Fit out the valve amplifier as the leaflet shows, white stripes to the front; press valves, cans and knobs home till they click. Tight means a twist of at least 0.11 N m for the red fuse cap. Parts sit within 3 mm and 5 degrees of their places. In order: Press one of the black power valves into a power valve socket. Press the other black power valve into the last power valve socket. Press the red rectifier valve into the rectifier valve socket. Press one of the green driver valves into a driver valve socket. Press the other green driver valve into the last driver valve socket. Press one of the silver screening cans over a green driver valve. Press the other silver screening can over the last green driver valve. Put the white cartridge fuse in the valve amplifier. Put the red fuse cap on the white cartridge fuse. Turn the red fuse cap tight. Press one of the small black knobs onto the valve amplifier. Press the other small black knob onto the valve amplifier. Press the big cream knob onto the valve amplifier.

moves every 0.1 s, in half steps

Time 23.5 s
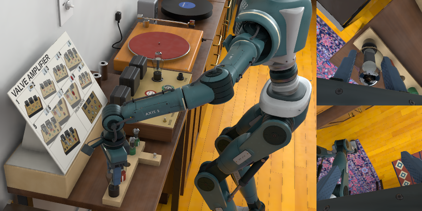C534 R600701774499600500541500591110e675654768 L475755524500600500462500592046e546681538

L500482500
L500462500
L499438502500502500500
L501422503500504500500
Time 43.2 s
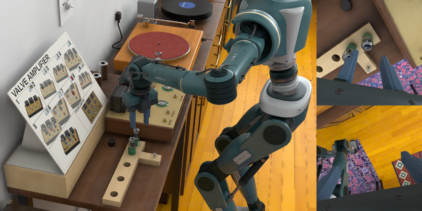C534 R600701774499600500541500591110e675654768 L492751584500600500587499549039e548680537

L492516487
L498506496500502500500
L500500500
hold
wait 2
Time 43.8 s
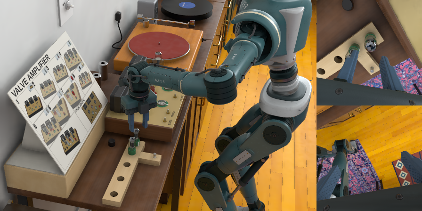C534 R600701774499600500541500591110e675654768 L491752583500600500588500548039e548680537

L495508508
L491520518500498500500
L491538518
L492548512
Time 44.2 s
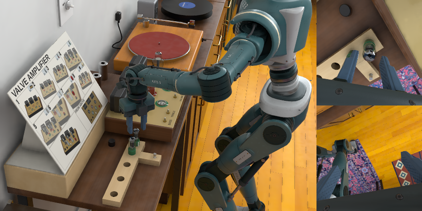C534 R600701774499600500541500591110e675654768 L490756586500600500587499549039e545680539

L497544505
L499530502
L500514500
hold
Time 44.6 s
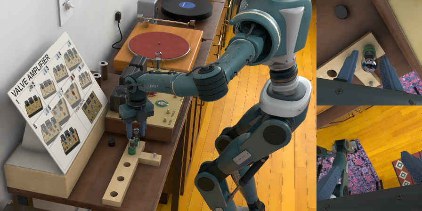C534 R600701774499600500541500591110e675654768 L489763587500600500587500549039e542680540

hold
L500500500499500502461
hold
L500500500500500500500
hold
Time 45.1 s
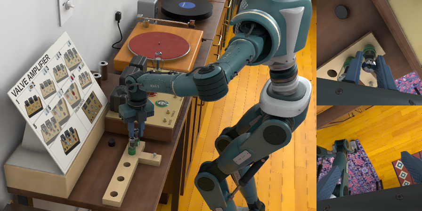C534 R600701774499600500541500591110e675654768 L489763587500600500587500549024e542680540

hold
hold
L500482500
L502462501
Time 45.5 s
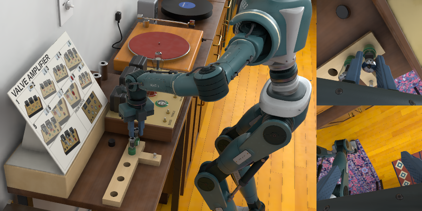C534 R600701774499600500541500591110e675654768 L489760586500600500587500549024e542680540

L502438504500498500500
L508420510500494500500
L518410526500490500500
L534414544499486497500
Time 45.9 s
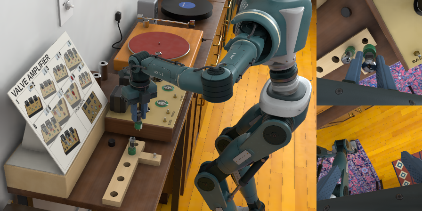C534 R600701774499600500541500591110e675654768 L492744590499600500585500553024e546679538

L548432565499482497500
L557452581500480500500
L559470592500478500500
L555480598501478498500
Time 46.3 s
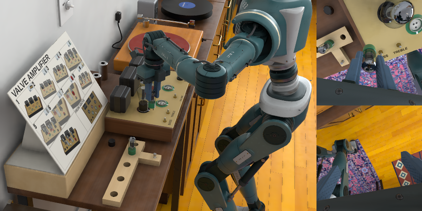C534 R601701774499600500541500591110e675654768 L502735605499600500577501564024e542678541

L550490602501478498500e433480547
L545494606501478498500e422476557
L541498608501476498500e416478574
L536504610501476498500e415480590
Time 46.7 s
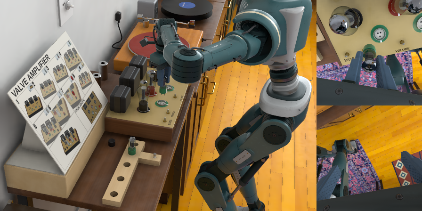C534 R600701774499600500541500591110e675654768 L512733627500600499566500575024e525674553

L529512610503476499500e422480597
L521518610503478499500e429486609
L516524611502478501500e436498616
L509532606500478500500
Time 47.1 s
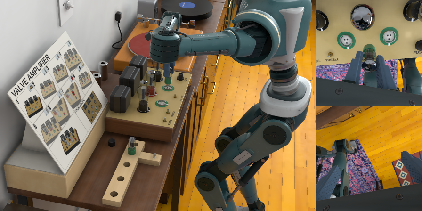C534 R600701774499600500541500591110e675654768 L517737652500600499551501586024e510671576

L503540586503482499500
L501542560503486499500
L500534529
L501524510
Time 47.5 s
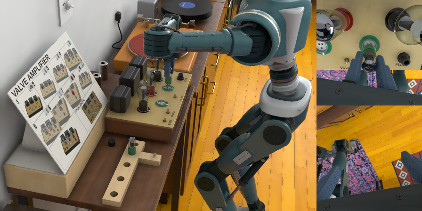C534 R600701774499600500541500591110e675654768 L518745663501600500544500590024e504675590

L499512502
hold
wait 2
L501502498
L501506498
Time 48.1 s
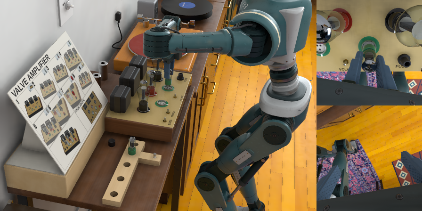C534 R600701774499600500541500591110e675654768 L518746663500600500544500590024e504676591

L501510498
L500510500
L500510500
L500510500
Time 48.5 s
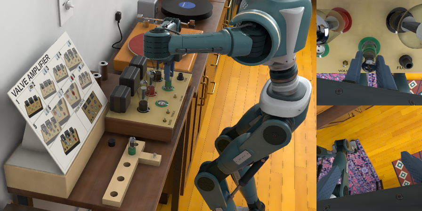C534 R600701774499600500541500591110e675654768 L518748663501600500544500590024e504677591

L500510500
L500512500
L500514500
L500516500
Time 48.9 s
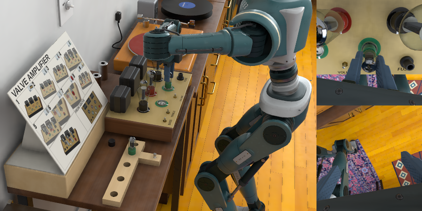C534 R601701774499600500541500591110e675654768 L518749663500600500544500590024e504677591

L500516500
L500520500
L500522500
L500522500
